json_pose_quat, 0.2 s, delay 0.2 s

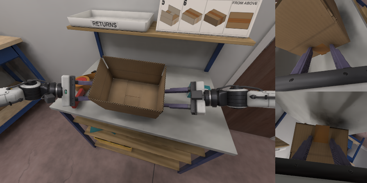R 480 -99 918, 29 87 -39, -91 12 -40, 56. L 513 199 919, 40 -84 -37, -58 8 -81, 56. Base. Head 3 46. Camera 151 4 1296, 70 4 -72, 5 -100 0
{"right": {"position": [0.480, -0.099, 0.918], "rotation": [0.507, -0.629, 0.549, 0.214], "gripper": 0.056}, "left": {"position": [0.513, 0.199, 0.919], "rotation": [0.022, 0.382, -0.733, 0.562], "gripper": 0.056}, "base": [0.000, 0.000, 0.000], "head": [0.051, 0.798]}

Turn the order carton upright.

{"right": {"position": [0.481, -0.095, 0.896], "rotation": [0.462, -0.593, 0.594, 0.285]}, "left": {"position": [0.514, 0.194, 0.897], "rotation": [0.095, 0.434, -0.734, 0.514]}}
